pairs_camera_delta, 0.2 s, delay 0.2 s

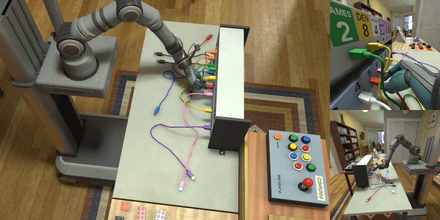R 173 -104 1436, 75 42 51, -13 85 -52, 0, tips 11 33 104, 13 48 106, 6 36 55. Base. Camera 1262, 0 -52 -86

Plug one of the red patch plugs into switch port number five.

position x=-2 y=+2 z=+0 rotation rx=-0.1 ry=+0.1 rz=-0.7 thumb thumb_x=+2 thumb_y=+4 thumb_z=-2 index index_x=+1 index_y=-7 index_z=-3 middle middle_x=+0 middle_y=+1 middle_z=+1 | base forward=+0 left=+0 turn_left=+0.0
